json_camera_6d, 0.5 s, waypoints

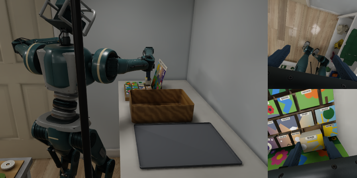R 110 -86 1700, -1 93 36, -7 -36 93, 55. L -479 -150 1620, -1 94 35, 100 -2 9, 110. Base. Camera 630, 1 -94 -35
{"right": {"position": [0.110, -0.086, 1.700], "rotation": [-0.998, 0.016, -0.069, -0.070, -0.357, 0.932], "gripper": 0.055}, "left": {"position": [-0.479, -0.150, 1.620], "rotation": [-0.088, -0.349, 0.933, 0.996, -0.023, 0.085], "gripper": 0.110}, "base": [0.000, 0.000, 0.000]}

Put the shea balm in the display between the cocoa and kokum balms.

{"right": {"position": [0.107, -0.066, 1.708], "rotation": [-0.998, 0.016, -0.066, -0.068, -0.359, 0.931], "gripper": 0.053}, "left": {"position": [-0.479, -0.150, 1.620], "rotation": [-0.088, -0.348, 0.933, 0.996, -0.023, 0.086], "gripper": 0.110}, "base": [0.000, 0.000, 0.000]}
